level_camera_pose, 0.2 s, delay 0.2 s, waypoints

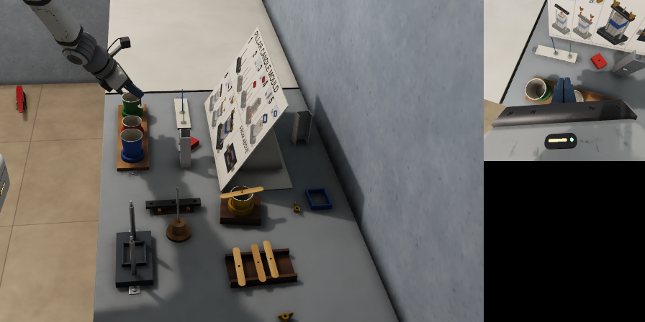R -237 890 1407, 57 76 31, 48 0 -88, 1. Base. Camera 1821, 4 62 78, 100 -6 0
R441722602557576531548500412001 B500500500

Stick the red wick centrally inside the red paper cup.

R435728594557576531548500412000
